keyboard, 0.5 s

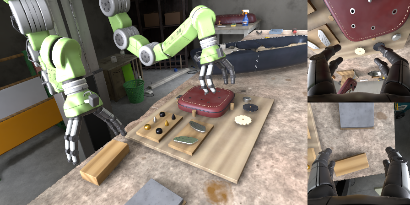R -194 336 432, 19 94 -27, -69 -7 -72, 126, tips 18 -74 147, 18 74 147, -18 74 147, -18 -74 147. L 212 333 709, 19 94 -29, 84 0 55, 90, tips 18 55 147, 18 -51 147, -18 -51 147, -18 51 147. Base. Camera 472, -6 47 88, 99 12 0

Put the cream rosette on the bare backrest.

L> d52 f28 s70 k1 q3 x24 thumb 0 -10 0 index 0 8 -1 middle 0 8 -1 ring 0 -8 -1
